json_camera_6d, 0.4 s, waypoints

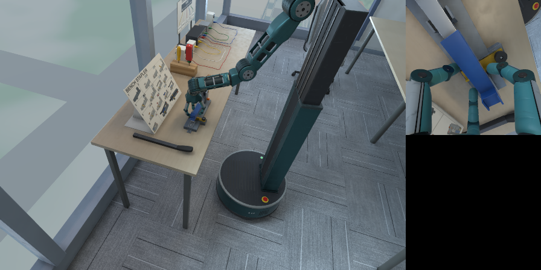R -51 -138 1452, 1 70 72, 18 71 -68, 54, tips 0 -35 153, 31 18 152, -31 18 152. Base. Camera 1024, 7 -69 -72
{"arm": {"position": [-0.051, -0.138, 1.452], "rotation": [0.983, -0.137, 0.120, 0.182, 0.706, -0.685], "gripper": 0.054, "thumb": [0.000, -0.035, 0.153], "index": [0.031, 0.018, 0.152], "middle": [-0.031, 0.018, 0.152]}, "base": [0.000, 0.000, 0.000]}

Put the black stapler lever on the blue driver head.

{"arm": {"position": [-0.050, -0.151, 1.439], "rotation": [0.984, -0.128, 0.123, 0.178, 0.708, -0.684], "gripper": 0.047, "thumb": [0.000, -0.030, 0.153], "index": [0.028, 0.016, 0.152], "middle": [-0.027, 0.016, 0.152]}, "base": [0.000, 0.000, 0.000]}
